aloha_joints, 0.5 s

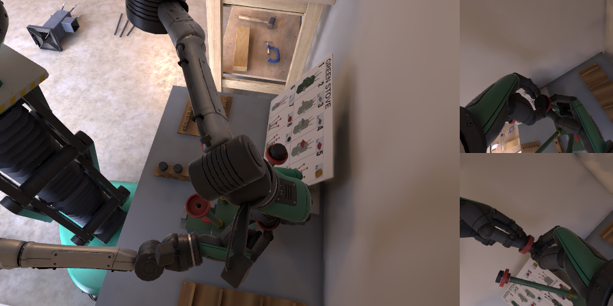R joints 38 -2 -45 47 147 -16 -23, 602 158 346, 11 99 6, 98 -10 -19, 0, tips 16 47 122, 22 54 125, 5 48 122, -10 43 56, -22 42 51. L joints 79 17 -79 60 46 -91 70, 615 143 399, -20 6 -98, -84 -53 13, 30, tips 19 -25 124, 22 -71 126, 5 -69 125, -10 -40 62, -21 -39 56. Torso joints 450. Base. Camera 633 -28 883, -26 42 -87, 84 55 2
[1.375, 0.294, -1.373, 1.044, 0.802, -1.582, 1.216, 0.32, 0.019, -0.025, 0.124, 0.022, -0.071, 0.126, 0.005, -0.069, 0.125, -0.010, -0.040, 0.062, -0.021, -0.039, 0.056, 0.659, -0.029, -0.792, 0.813, 2.574, -0.284, -0.398, 0.00, 0.016, 0.047, 0.122, 0.022, 0.054, 0.125, 0.005, 0.048, 0.122, -0.010, 0.043, 0.056, -0.022, 0.042, 0.051, 0.450, 0.000, 0.000, 0.000]

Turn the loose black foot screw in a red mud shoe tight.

[1.420, -0.071, -1.385, 0.474, 0.708, -1.754, 1.546, 0.33, 0.014, -0.022, 0.125, 0.024, -0.069, 0.125, 0.006, -0.070, 0.125, -0.010, -0.040, 0.066, -0.021, -0.039, 0.060, 0.638, 0.013, -0.777, 0.844, 2.551, -0.289, -0.369, 0.00, 0.021, 0.082, 0.100, 0.019, 0.034, 0.115, 0.005, 0.034, 0.113, -0.010, 0.044, 0.056, -0.021, 0.042, 0.051, 0.451, 0.000, 0.000, 0.001]
